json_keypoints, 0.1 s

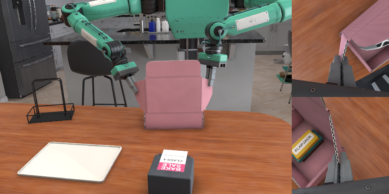R 540 -296 168, 42 48 -77, 76 -65 1, 2. L 548 7 192, 10 -10 -99, -77 -64 -1, 2. Base. Camera 1685 -176 542, -94 -7 -33, -5 100 -5
{"right": {"points": [489.1, -354.1, 259.6, 531.3, -288.8, 167.6, 548.3, -303.2, 167.8]}, "left": {"points": [536.1, 19.4, 310.4, 539.3, 0.1, 191.5, 556.5, 14.3, 191.8]}, "base": [0.0, 0.0, 0.000]}

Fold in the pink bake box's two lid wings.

{"right": {"points": [474.7, -338.5, 259.4, 526.7, -280.5, 167.4, 541.8, -298.4, 167.6]}, "left": {"points": [528.7, 11.3, 311.0, 534.6, -7.4, 192.1, 549.9, 10.4, 192.4]}, "base": [0.1, -0.2, 0.000]}
